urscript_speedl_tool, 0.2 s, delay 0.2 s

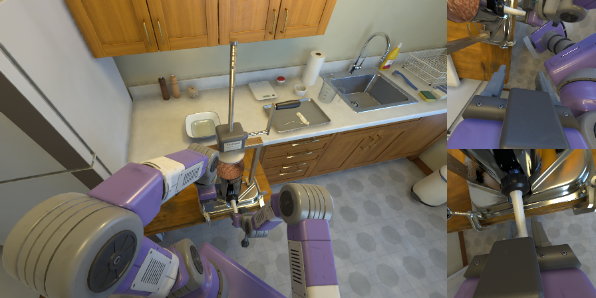R 62 915 338, -25 81 53, 96 17 20, 40. L -53 620 282, 0 100 -1, 22 -1 -97, 64. Camera 966, 0 78 62, 100 0 0

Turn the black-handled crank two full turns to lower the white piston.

speedl(in_tool([0.012, -0.004, -0.060, 0.00, 0.00, 0.00]), a=5) # right
rq_move(147) # right
speedl(in_tool([0.000, 0.000, 0.000, 0.00, 0.00, 0.00]), a=5) # left
rq_move(81) # left
